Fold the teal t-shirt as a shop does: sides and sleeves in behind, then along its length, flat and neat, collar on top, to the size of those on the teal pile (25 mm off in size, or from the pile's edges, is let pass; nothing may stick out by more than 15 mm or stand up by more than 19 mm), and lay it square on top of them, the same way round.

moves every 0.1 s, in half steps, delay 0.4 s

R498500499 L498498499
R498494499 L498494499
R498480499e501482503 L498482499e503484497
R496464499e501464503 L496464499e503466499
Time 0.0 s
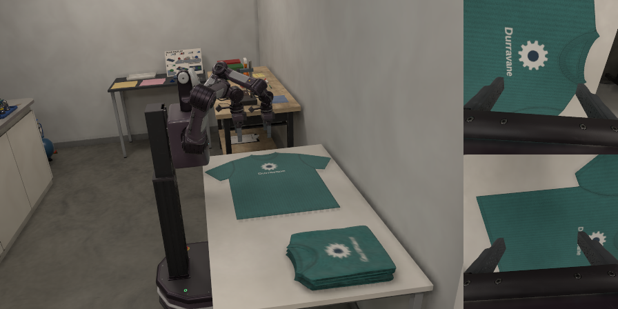C525 R494687702500600500489500599110e462612628 L533714775500600500488500599110e472629817

R496454500e501456503 L496452499e503456499
R496450500e499456504 L496448499e501456496
R498454499e499458504 L498452499e501458496
R498460499e501460503 L500460500e503462497
R498462499e504460501 L500462500e505464498
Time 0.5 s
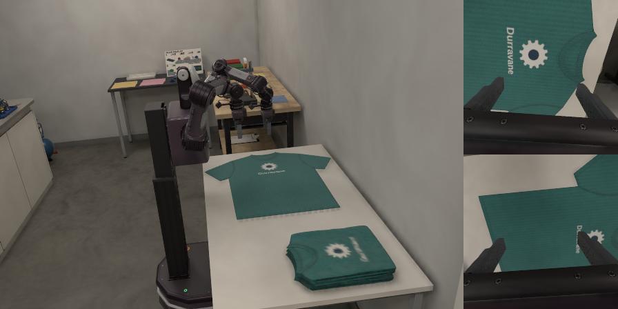C525 R494681702500600500489500599110e462608628 L533709775500600500488500599110e472626817

R498464499e506460502 L498464499e504462500
R498472499e511462500 L496472499e506464500
L496486500
hold
hold
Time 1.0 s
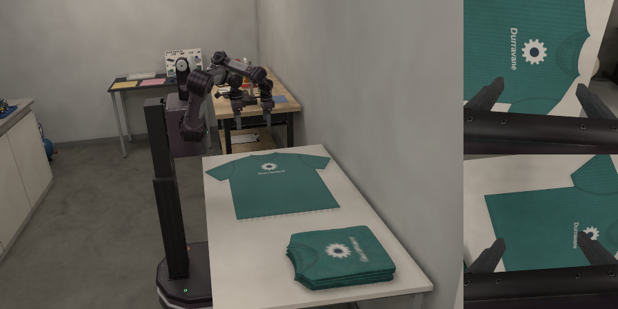C525 R494669702500600500489500599110e461597629 L533697775500600500488500599110e472614817

R498496499
hold
hold
R498498499500502500500
R501496498501504498500
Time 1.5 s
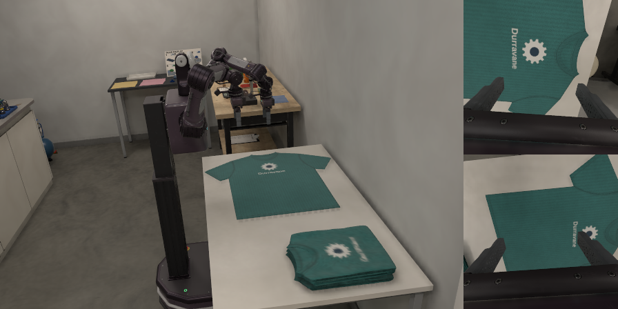C525 R494667702500600500489500599110e462592628 L533694776500600500488500599110e472610817

R506494496501510496500
R511492494503516497500
R514490493504522495500e491500494
R519488490505526493500e485500494
R522486487507530494500e486500492
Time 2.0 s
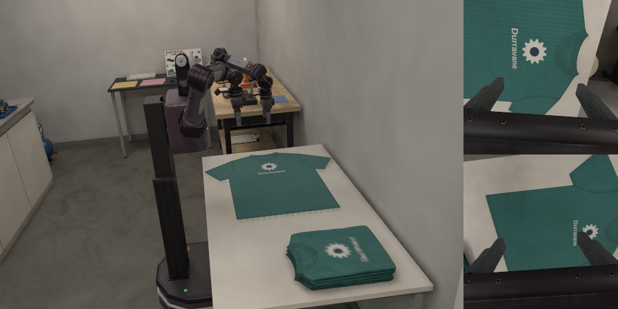C525 R494666702501600501491500600110e462592628 L533694775500600500488500599110e472609817

R526482484507538492500e485502490 L498498499
R530480480509542493500e483502489
R533478477512546492500e480504486
R534474473513552490500e478506485
R536472469514556491500e476508484
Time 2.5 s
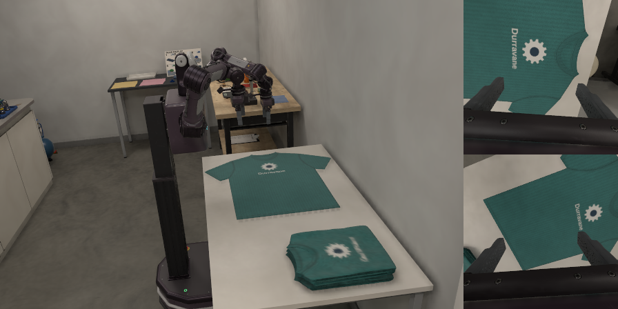C525 R500663699506600505516495599110e459593626 L533694775500600500488500599110e472609817

R537470465516560491500e474510483
R540468460518564492500e473510481
R540468453523568492500e472512478
R540466449524570493500e470514477
R539466445528572494500e472518478
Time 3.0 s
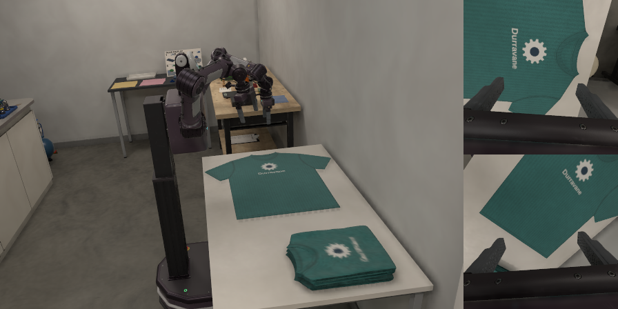C525 R510657692517598511559481578110e452595621 L533694775500600500488500599110e472609817

R539466440533576494500e471520476
R535466434535578494500e471522476
R533468429538580498500e473524476
R531470426541582499500e475528477
R528474423544582498500e475530477
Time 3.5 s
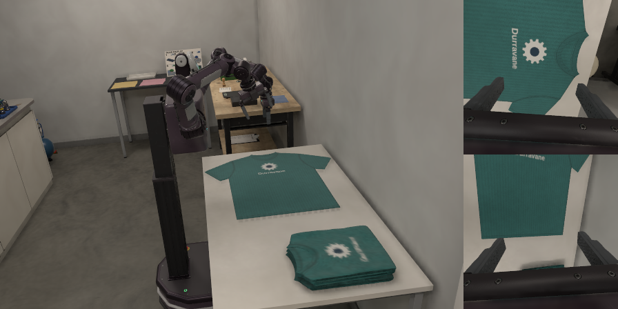C525 R522648678533593518592464518110e444599614 L533694775500600500488500599110e472610817

R526478418548582500500e475534475
R522484416551582503500e480536475
R519490415554582504500e484536476
R518496417556582505500e484538476
R515504418557582508500e487540478 L497500501
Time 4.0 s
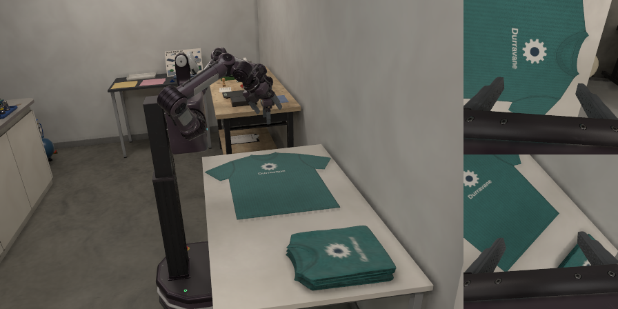C525 R531640657549584521572473437110e435607607 L533694775500600500488500599110e472610817

R515510420559580508500e491542479
R513516423561578509500e495542479
R512524427562576512500e499542480
R512530432562576512500e503542482
R512536438561574514500
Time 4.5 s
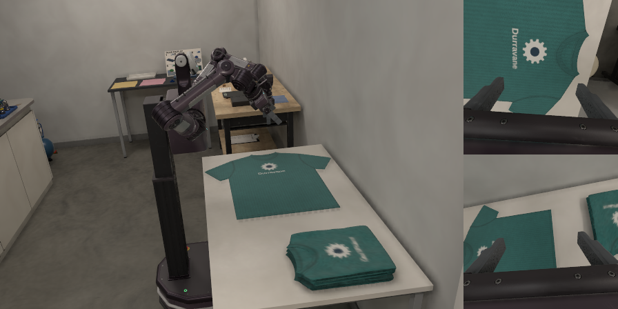C525 R537639636560577521512517402110e430619600 L533694775500600500488500599110e472609817

R513540445561572515500
R515546452561568515500
R514548458560566517500e519542486
R514550465557566518500e523544485
R514552471555564518500e523538490
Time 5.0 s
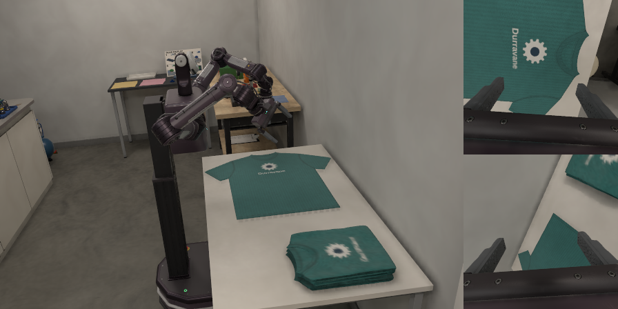C525 R541648614567572519442566453110e429632594 L533694775500600500488500599110e472609817

R516552476553562519500e525534491
R516552483551560518500e529534492
R518552488548560519500e533530494
R516550491546558520500e532522495
R517548494542554519500e532522495
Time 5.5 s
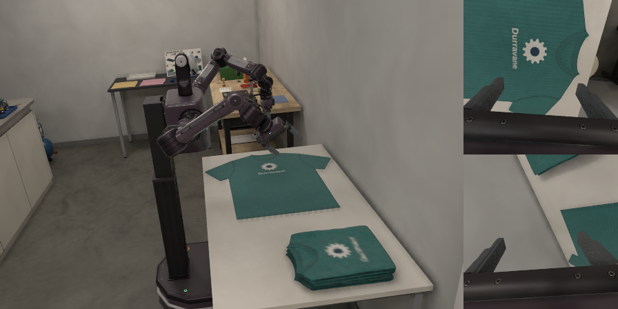C525 R546662603566573518426558534110e433643591 L533694775500600500488500599110e472610817

R517544496538554517500e534524496
R515540500535552516500e533518498
R514538501532550517500e532510500
R514534501530548516500e533508498
R512532503526546515500e532508500
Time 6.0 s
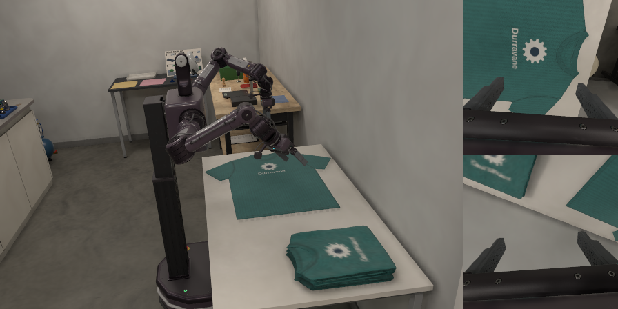C525 R552677600561577516454519586110e440650589 L533694775500600500488500599110e472610817

R512528503523544511500e530506501
R511526500520542510500e530504501
R509520499517540511500e527502502
R508518501515538510500e527500502
R508516501514536508500
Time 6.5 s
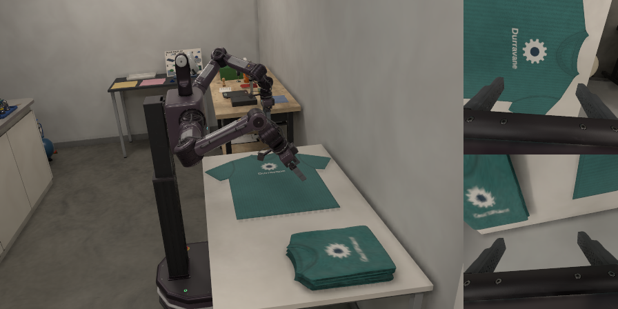C525 R557687600556582511498488599110e448653589 L533694775500600500488500599110e472610817

R506514500512532507500
R504510500510530506500
R505508498509528506500
R503506497507524503500
R503504499506522502500
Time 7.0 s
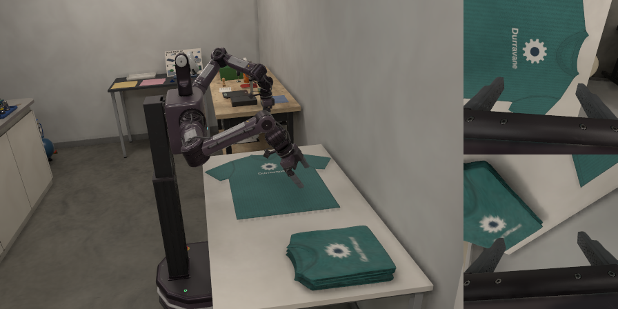C525 R560693599551586505535474590110e454654590 L533694775500600500488500599110e472610817

R501504498504518501500e514496503
R500502500504514501500
R500500500504512501500
R500500500502510501500
R500500500500506500500
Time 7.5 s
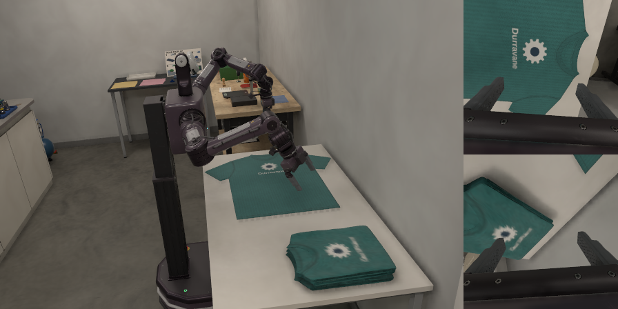C525 R562696598548588500555470578110e458654590 L533694775500600500488500599110e472610817

hold
hold
hold
hold
R497496503
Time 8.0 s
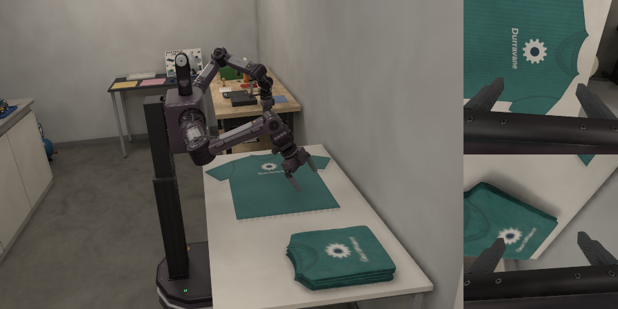C525 R562697598547588497563469571110e459653591 L533694775500600500488500599110e472609818

R494494504
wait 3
R501504509497494501500 L502506507500504500500
R504512517495484502494 L506512511500510500494
R506518522491476505500 L509518514500516500500
R507518526491472507490 L511520515500520500490
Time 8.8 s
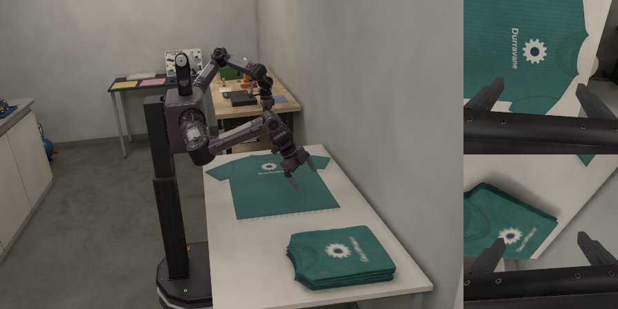C525 R562696598547588497563469571110e459653591 L533694775500600500488500599110e472609818

R508520529489470506500 L511522515498522499500
R507522526489470506497 L510522517498522499487
R507522526489470506500 L512522520501520498500
R506520528489470506496 L512522518501520498496
R507520526489470506500 L513522516500522500500
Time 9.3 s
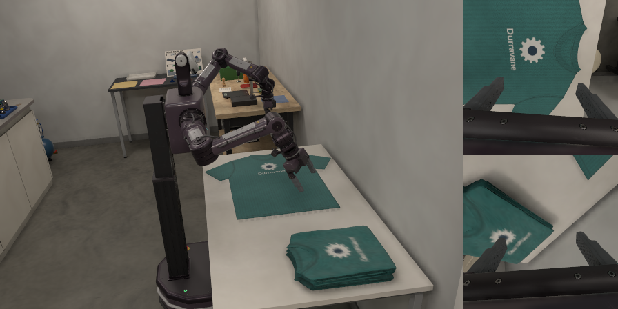C525 R564700602544590500552475582100e463654592 L536698778500600500500500600110e473610817

R509522527490468504496 L513522516500522500496e517520500
R509522527490468504500 L512522518500520500500e516522502
R506520528489470506496 L510524517500520500497e515516500
R507520526489470506500 L512522518501520498500e515518500
R507522526489470506497 L512522518501522498496e516524502
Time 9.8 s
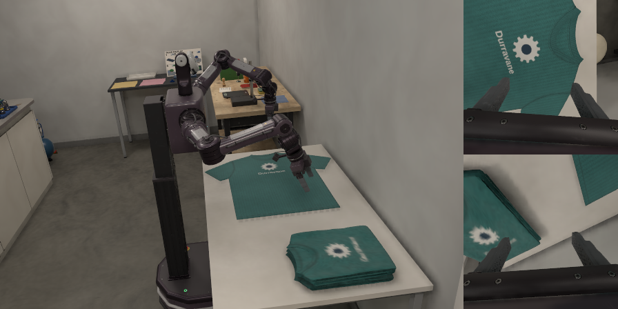C525 R566706609538593502527487595093e469655594 L540704782500600500520500598093e476613817

R507522526489470506500 L512522518500522500500e515522500
R507522526489470506496e534496518 L513522516500520500496e515522500
R507522526489470506500e534492518 L513522516500520500500
R509518525489470506496e533488520 L512522518500522500496e513520499
R507520526489470506500e534488522 L510522517498522499500e513522499
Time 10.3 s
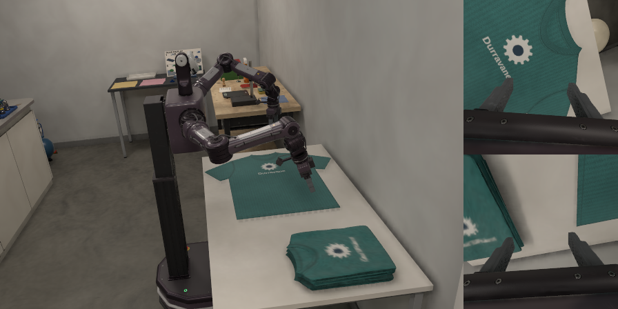C525 R569713616531595503498498600082e477656597 L544711786500600500540500592082e479618819

R507520524490470504497e532488521 L510524517498520499497e513522499
R507522526490470504500e533488524 L512522518501520498500e517520496
R507522526489470506500e535488527 L512524518501520498500e517524496
R507522524491468505500e535494527 L511526515500520500500e516530498
R507522524496468505496e531500525 L511526515500520500496e516532498
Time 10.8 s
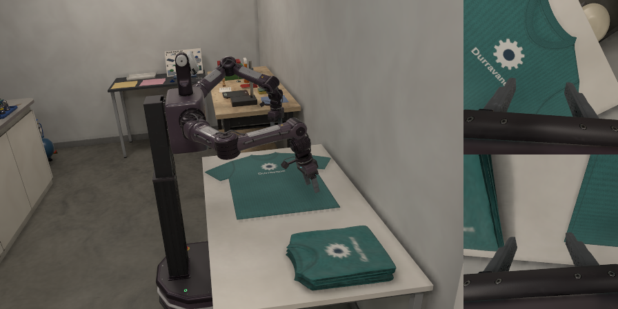C525 R572720623525597501469507595074e484654602 L548717790500600500558500582074e482624819

R507526526496468505500e530496527 L511526515500520500500
R505526526496468505500e528494526 L511528515500520500500
R505522526496468505500e529498529 L511528515501520498500e516524493
R505524526498468506496 L509528514501520498496e514532497
R505526526498468506500 L511530515500520500500e513530494
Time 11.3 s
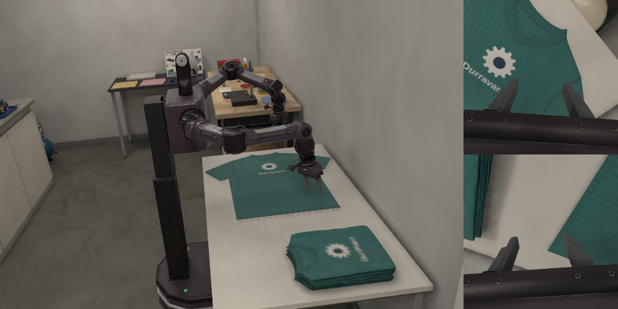C525 R575727629519598500442511580067e491651607 L552724795500600500572500569067e485630820

R507526526496468505500 L511528515500520500500e514526491
R505526526496468505500 L511530515500520500500e515526489
R505526526498468506497 L511530515500520500497e515528489
R505524526498466506500 L509528514501520498500e515530489
R505526526496466505500 L510528513501520498500e513530490
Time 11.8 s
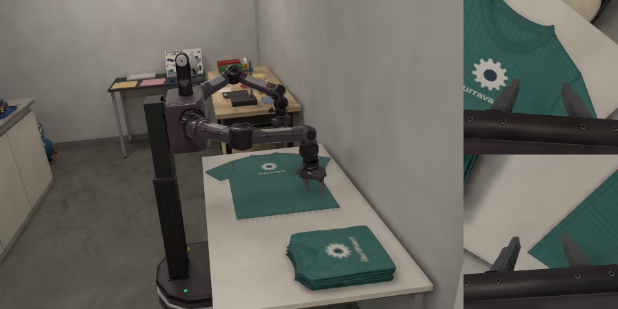C525 R577734636513599502419510558063e498651613 L556733798500600500584500554063e488636819

R505526526496468505500 L510528513500520500500e514530486
R506524524496468505496 L511528515500520500496
R506524524498468506500 L511528515500520500500
R506526524498468506500 L509528514500520500500e516532481
R504528523497468503500 L511530511499520497500
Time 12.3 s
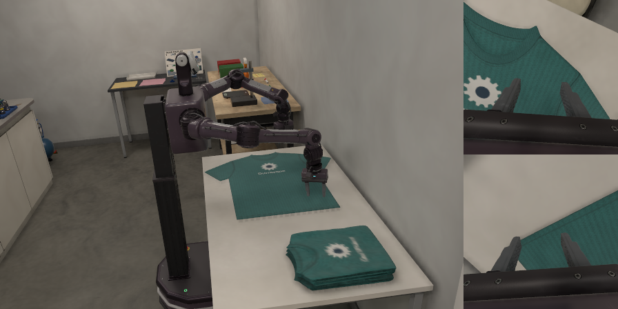C525 R580742643507600502405506530060e505653622 L559741802500600500593500536060e491643818

R502530518497470503500 L508534512501518498500
R501532513499480504500 L505536509500512500500e516542476
R501536509499490502500 L502538505500506500500
R498538506 L499538504
R495532502 L497530501
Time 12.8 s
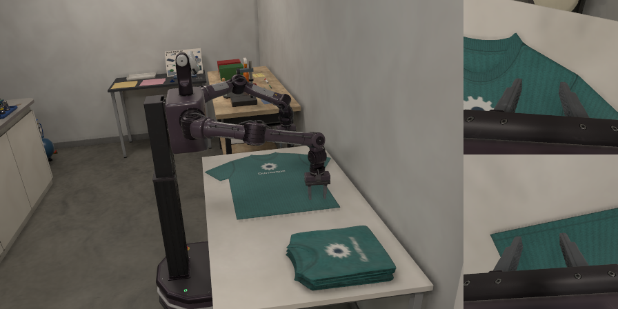C525 R582750649502600501400502499056e511656633 L563750806500600500598500518056e494650814

R494518500 L494518498
L496504500
hold
hold
hold
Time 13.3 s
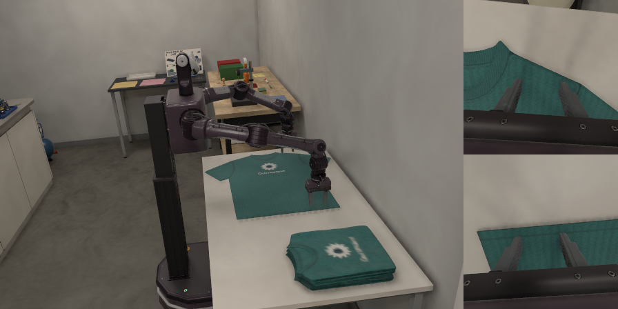C525 R583760652500600500401500489056e514662640 L565760807500600500599500511056e496658811

hold
L494498500
L492496499
R494498500
hold
hold
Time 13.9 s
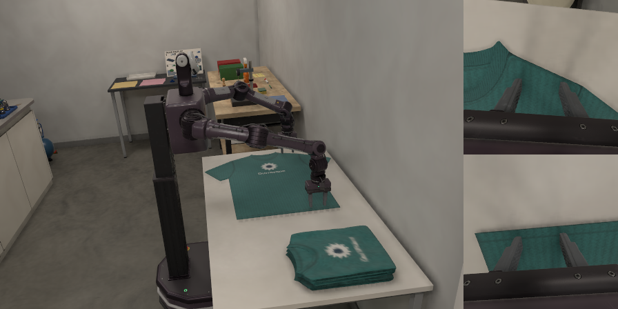C525 R583761651500600500401500489056e514663640 L565761807500600500599500512056e496658811

hold
R496502500 L496502500
R496510500 L496508500
R496514500 L496508500
R496514500 L496504499
R494512500 L498502499
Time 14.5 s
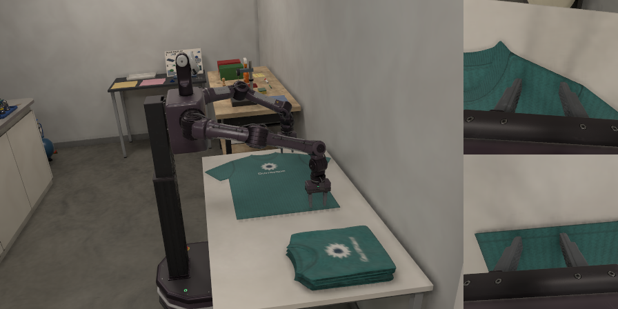C525 R583761651500600500401500489056e514663640 L564760807500600500599500512056e496658812

R494508500500500500497
R494508500
L496500500
R494506500
L498500499
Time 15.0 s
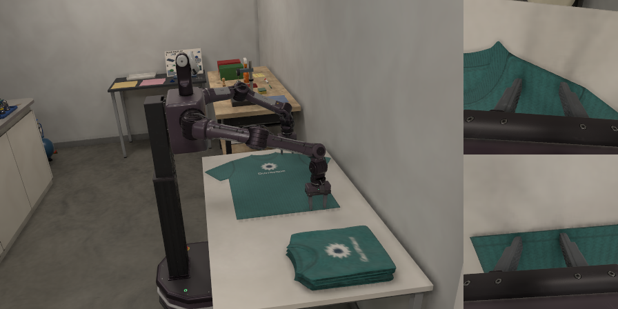C525 R583764651500600500401500489056e514665642 L564762807500600500599500512056e496659811

L498500499
L496502499
hold
hold
R494504500 L498500499
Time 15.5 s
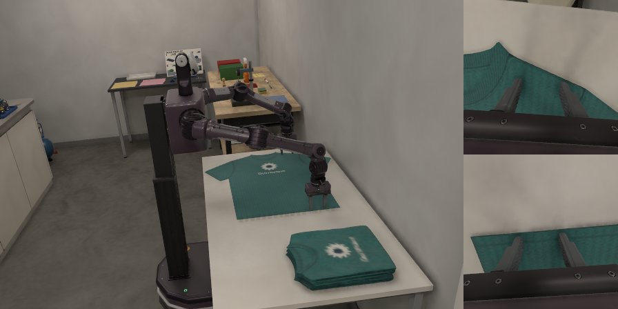C525 R583764651500600500401500489053e514665643 L564763807500600500599500512056e496660811

L498502499
R494506500500500500495 L496502499500500500493
hold
hold
L498500499500500500490
L498500499500500500497
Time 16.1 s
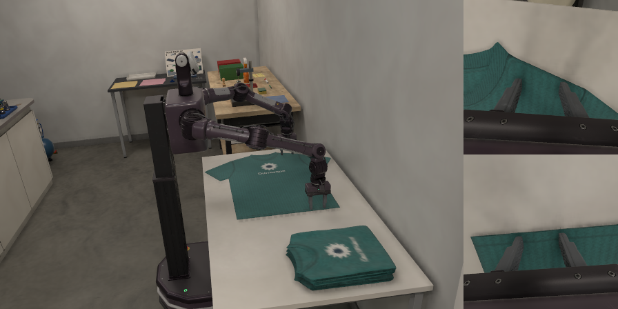C525 R583764651500600500401500489053e514665642 L564764807500600500599500512056e496660810

L498500499500500500503
R494504500500500500495 L498500499500500500497
L496502499
R496506499
hold
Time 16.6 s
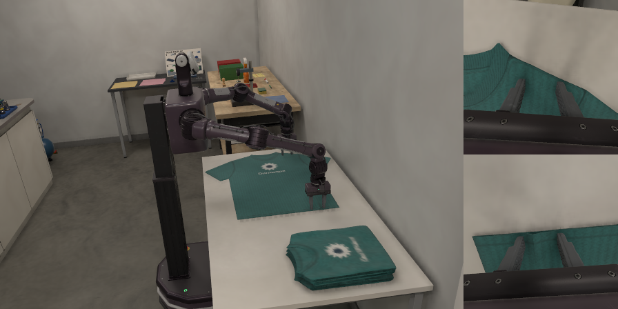C525 R583764651500600500401500489048e514665642 L564764807500600500599500512046e496661810

hold
hold
R494504498500500500496 L498502499500500500496
hold
hold
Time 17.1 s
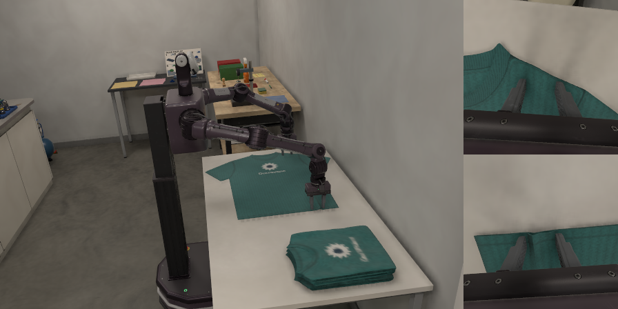C525 R583764651500600500401500489043e514665643 L564764807500600500599500512043e496661810

hold
R496506500
hold
R494504500500500500495 L496500499501500498495
L496502499
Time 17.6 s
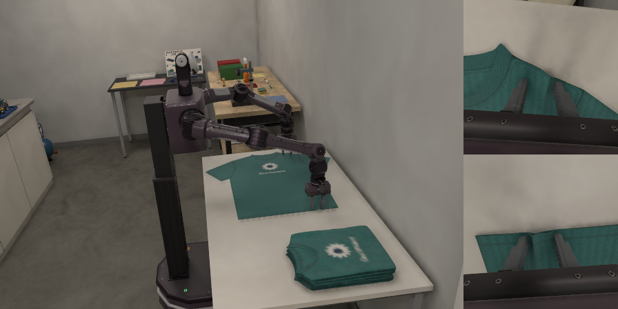C525 R583764651500600500401500489040e514665642 L564764807500600500599500512039e496661810

L497502501500500500500
hold
hold
L496504499
R496506499500500500495 L496504499500500500496
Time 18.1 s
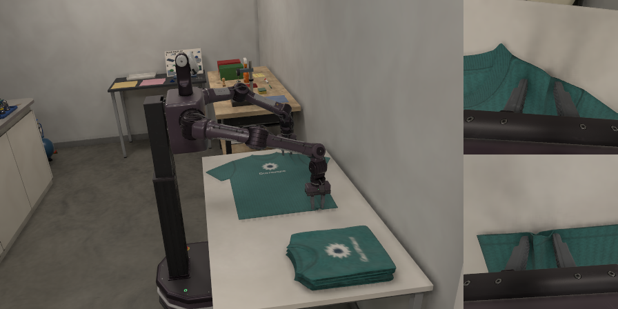C525 R583764651500600500401500489035e514665642 L564764807500600500599500512039e496661811

hold
hold
hold
R494504500
hold
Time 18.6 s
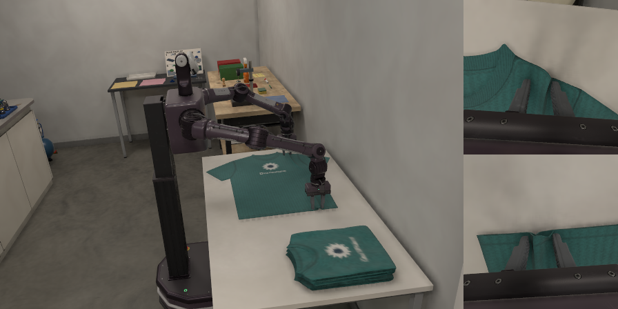C525 R583764651500600500401500489035e514665642 L564764807500600500599500512030e496661810

R494506498500500500496 L497504501500500500495
L497502501
hold
hold
hold
